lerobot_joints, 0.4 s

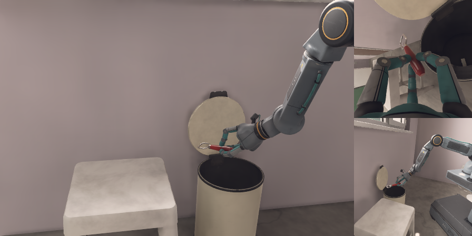R joints -56 72 88 126 40 8, 367 636 476, 5 78 -62, -5 -62 -78, 16, tips 0 -13 144, 16 6 145, -16 6 145. Torso joints 261. Camera -537 226 959, 77 52 -36, 57 -82 3
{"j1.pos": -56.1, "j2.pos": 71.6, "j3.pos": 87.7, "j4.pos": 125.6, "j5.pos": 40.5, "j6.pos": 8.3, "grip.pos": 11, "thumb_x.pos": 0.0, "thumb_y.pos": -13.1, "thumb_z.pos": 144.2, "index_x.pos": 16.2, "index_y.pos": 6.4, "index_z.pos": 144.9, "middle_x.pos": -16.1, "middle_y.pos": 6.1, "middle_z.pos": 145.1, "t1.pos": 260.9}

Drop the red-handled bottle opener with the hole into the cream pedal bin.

{"j1.pos": -51.9, "j2.pos": 83.6, "j3.pos": 75.5, "j4.pos": 127.8, "j5.pos": 38.1, "j6.pos": 8.8, "grip.pos": 1, "thumb_x.pos": 0.0, "thumb_y.pos": 1.6, "thumb_z.pos": 136.1, "index_x.pos": -8.6, "index_y.pos": -3.0, "index_z.pos": 129.9, "middle_x.pos": 9.0, "middle_y.pos": -3.9, "middle_z.pos": 129.1, "t1.pos": 260.9}
